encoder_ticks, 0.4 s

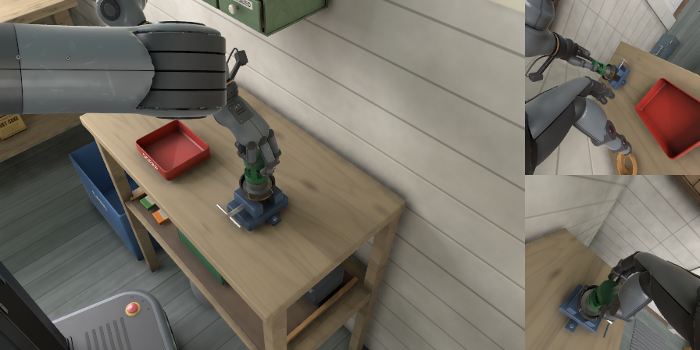R joints 78 37 -104 104 62 -93 161, 518 -106 156, 0 1 -100, 34 -94 0, 52, tips 17 12 124, 27 81 125, 6 81 125, -13 40 66. L joints 19 72 -47 112 -101 33 126, 445 153 167, 33 7 -94, -20 98 0, 88, tips 17 5 124, 28 -99 125, 6 -99 125, -13 -40 67. Torso joints 809. Base. Camera 283 -704 788, 26 63 -73, 90 -42 -4
2935,2464,862,3227,2748,995,3881,52,17,12,124,27,81,125,6,81,125,-13,40,66,2263,2865,1518,3323,895,2422,3486,88,17,5,124,28,-99,125,6,-99,125,-13,-40,67,809,0,0,2048

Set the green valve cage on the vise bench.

2928,2422,908,3149,2867,935,3995,53,17,12,124,26,81,125,6,81,125,-13,40,66,2265,2867,1520,3327,895,2424,3490,88,17,6,124,28,-98,125,6,-99,125,-13,-40,67,808,0,0,2048
